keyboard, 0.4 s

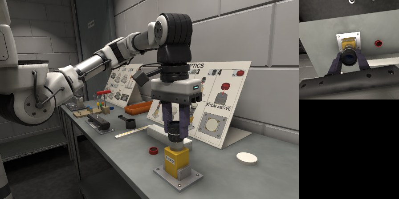R 53 167 400, 1 100 0, -66 0 75, 37. Base. Camera 289, -1 22 98, 100 6 0

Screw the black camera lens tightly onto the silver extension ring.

> e45 x10
